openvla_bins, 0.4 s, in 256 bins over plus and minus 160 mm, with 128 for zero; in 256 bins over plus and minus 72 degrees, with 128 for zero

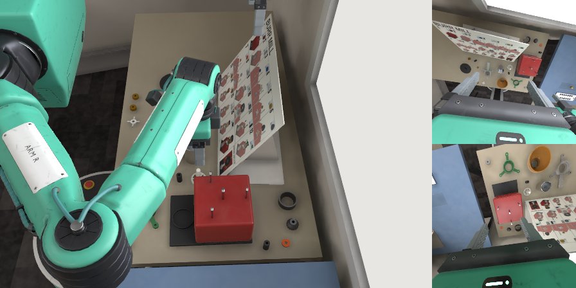R -37 5 932, -1 61 79, -3 -79 61, 74. L 92 -302 956, -1 61 80, 3 80 -60, 110. Base. Camera 1887, 0 -61 -79

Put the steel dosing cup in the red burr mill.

119 106 200 128 128 128 172 128 128 128 128 128 128 255 128 128 128
